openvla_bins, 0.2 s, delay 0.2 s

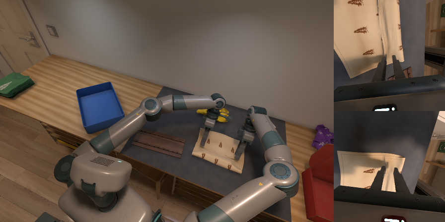R 385 241 974, -19 88 43, -35 35 -87, 29. L 208 179 1022, -19 88 43, -34 35 -87, 20. Base. Camera 1820, 3 -67 -74

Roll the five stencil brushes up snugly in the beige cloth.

124 125 121 140 131 125 79 114 123 123 139 132 125 40 128 128 128
